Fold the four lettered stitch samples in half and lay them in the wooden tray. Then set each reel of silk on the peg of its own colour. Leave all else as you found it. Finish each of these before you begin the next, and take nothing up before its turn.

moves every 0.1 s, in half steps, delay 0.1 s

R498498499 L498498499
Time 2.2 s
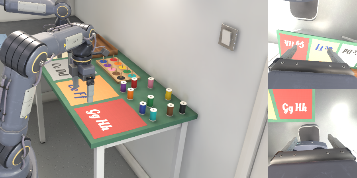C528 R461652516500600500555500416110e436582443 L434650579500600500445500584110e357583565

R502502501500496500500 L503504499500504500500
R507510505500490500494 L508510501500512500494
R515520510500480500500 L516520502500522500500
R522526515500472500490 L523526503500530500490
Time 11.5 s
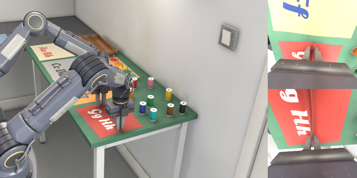C528 R496707542500600500588500548009e471609479 L472707586500600500588500548015e403611585

R499502497500500500506
hold
hold
hold
hold
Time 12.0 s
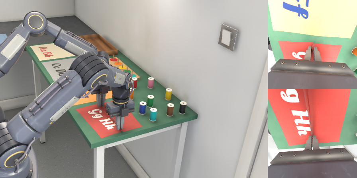C528 R496707542500600500587500548006e471609479 L472707586500600500588500548009e403611585

hold
R498502499500500500495 L498500499500500500495
hold
hold
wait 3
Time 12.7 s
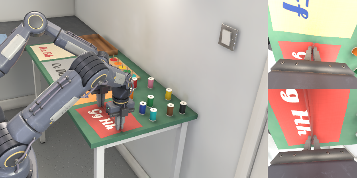C528 R496707542500600500587500548007e471609479 L472707586500600500588500548002e403611584

hold
hold
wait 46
L499496497
L499492497500500500514
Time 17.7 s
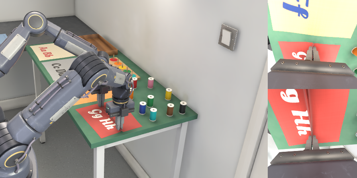C528 R496707542500600500587500548002e471609479 L472707586500600500588500548002e403611585

L500490500
L500492500500500500535
L496494499
L493496495
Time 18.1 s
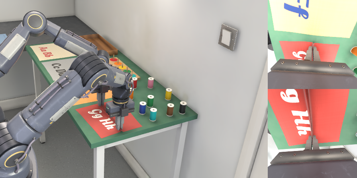C528 R496707542500600500587500548002e471609479 L472706586500600500587500548011e403610584

L491496494
L491498494
L493498495
L493498497
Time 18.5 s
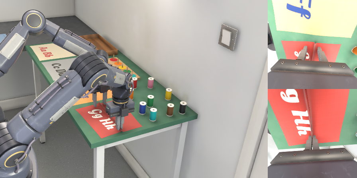C528 R496707542500600500587500548002e471609479 L471705585500600500588500548037e402609584

hold
hold
hold
L499504497
L499508497
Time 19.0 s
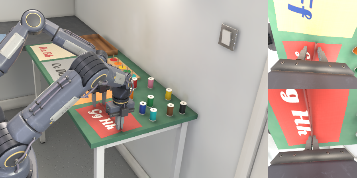C528 R496707542500600500587500548002e471609479 L470705585500600500588500548037e401609584

L498510499
L498506499
L498504499
hold
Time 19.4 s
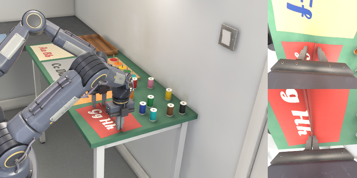C528 R496707542500600500587500548002e471609479 L470707585500600500588500548037e402609584

L498502499
hold
hold
L498502499500500500495
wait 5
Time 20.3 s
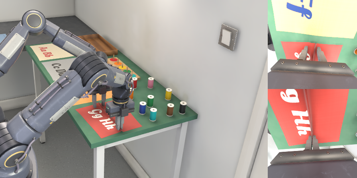C528 R496707542500600500587500548002e471609479 L470707585500600500588500548033e402609584

L499504497500500500494
hold
hold
L498504499498500499494
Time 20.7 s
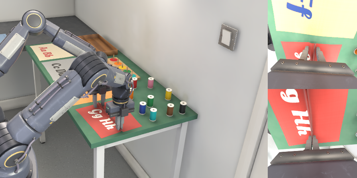C528 R496707542500600500587500548002e471609479 L470707585500600501587500548027e402609584

hold
hold
hold
L498504499500500500493
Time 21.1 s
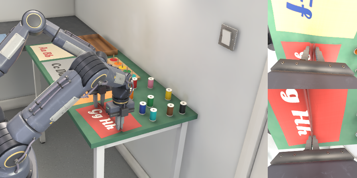C528 R496707542500600500587500548002e471609479 L470707585500600500587500548022e402609585

hold
hold
hold
L498504499500500500493
hold
